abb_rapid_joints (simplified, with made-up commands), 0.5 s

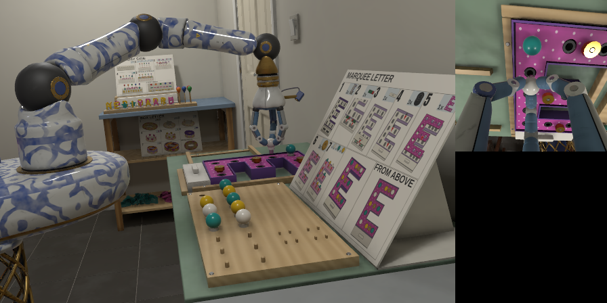R joints -28 68 -68 76 62 76 100, 619 -60 62, -1 0 -100, -76 -65 1, 18, tips 0 -17 145, 15 8 145, -15 9 145. Torso joints 515. Base. Camera -128 -1035 304, 51 83 -21, 84 -54 -7
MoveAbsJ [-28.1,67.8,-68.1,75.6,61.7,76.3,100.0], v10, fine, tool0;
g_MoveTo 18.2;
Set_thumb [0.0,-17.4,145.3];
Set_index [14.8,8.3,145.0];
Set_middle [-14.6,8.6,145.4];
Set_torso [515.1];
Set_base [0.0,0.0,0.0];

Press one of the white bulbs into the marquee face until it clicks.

MoveAbsJ [-27.9,67.8,-67.7,75.5,62.4,75.6,100.0], v10, fine, tool0;
g_MoveTo 3.3;
Set_thumb [0.0,-5.4,139.3];
Set_index [-0.2,0.3,137.0];
Set_middle [-0.6,-1.4,136.4];
